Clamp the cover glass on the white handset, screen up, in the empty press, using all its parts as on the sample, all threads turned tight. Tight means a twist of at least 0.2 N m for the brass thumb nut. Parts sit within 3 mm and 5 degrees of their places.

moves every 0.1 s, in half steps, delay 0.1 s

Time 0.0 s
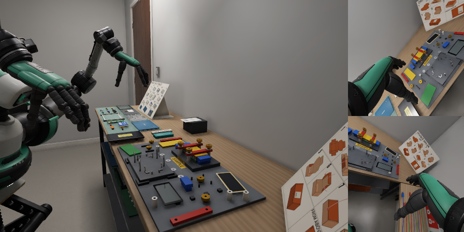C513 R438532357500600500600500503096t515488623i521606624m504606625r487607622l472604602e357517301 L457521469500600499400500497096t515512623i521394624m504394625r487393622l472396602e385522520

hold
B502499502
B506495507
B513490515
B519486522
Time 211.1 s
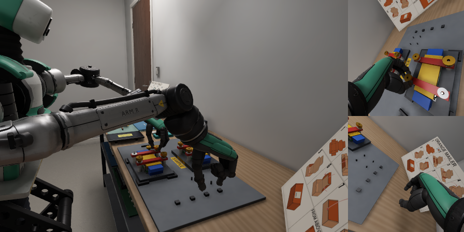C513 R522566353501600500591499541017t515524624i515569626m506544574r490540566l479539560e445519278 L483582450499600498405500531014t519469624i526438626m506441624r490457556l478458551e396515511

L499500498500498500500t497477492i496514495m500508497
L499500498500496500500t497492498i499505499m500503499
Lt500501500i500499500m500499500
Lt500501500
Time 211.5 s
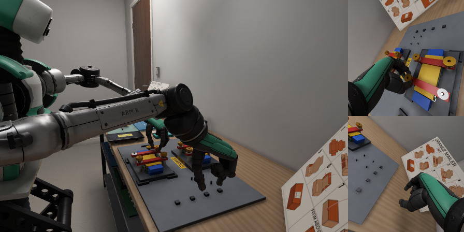C513 R522566353501600500591499541017t515524624i515569626m506544574r490540566l479539560e445519278 L483582449499600498404500529016t519470624i526437626m505440625r490457556l478458551e396515511

Lt500501500i500498500m500498500
L498494497t499502500i500498500m500497500e502490499
L497464499t499505499i500494499m500493500r500501501l500501501e494480501
L494436506500496500500t497508499i499492499m501489500r500503503l500500503e484474505
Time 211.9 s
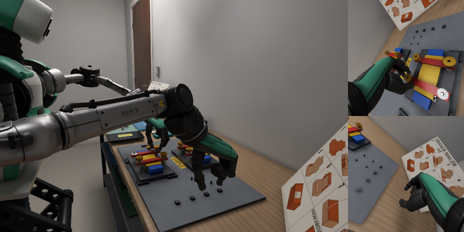C513 R523566353501600499591499541017t515524624i515569626m506544574r490540566l479539560e445520278 L483579449499600497404500529023t519473624i526434626m505436625r490457556l478458551e396513511

L488434530500478500500t497505500m501490500r500502506l500501504e470474508
L478458554500460500500i499497500m501495500l501502506e459486513
L476492570500444500500t498500501m500500501r500500503e460494512
L472530572501434502500i499500500r500500502l500501502
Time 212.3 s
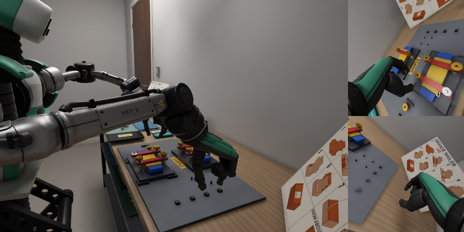C513 R522566353501600500591499541017t515524624i515569626m506544574r490540566l479539560e445519278 L479571459500600497400500504036t516478624i525428625m506427625r490460562l479460557e388509514

L475542572502430499500t499500500r500500502l500500502
L476546570502430499500r500500502
L475550568502430499500r500500502
L476552565503432501500r500500502l501501501e504516502
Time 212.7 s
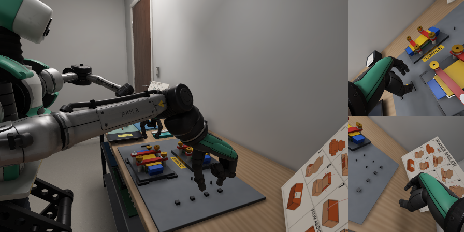C513 R523566353501600500591499541017t515524624i515569626m506544574r490540566l479539560e445519278 L474580474501600498411500455035t515478624i524428625m506428626r490460564l478460559e385514515

L479554552503446501500e511516498
L488554535502462499500e514520496
L494536517502480499500e510514497
Le506504499
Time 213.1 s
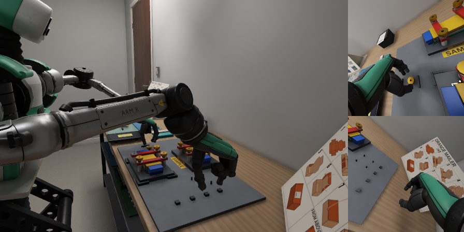C513 R523566353501600500591499541017t515524624i515569626m506544574r490540566l479539560e445519278 L471590482502600499428500431035t515478624i524428625m506428626r490460566l479461560e386517515

hold
hold
L500510500
L498522501499502503500t500497500i500502501m500503500
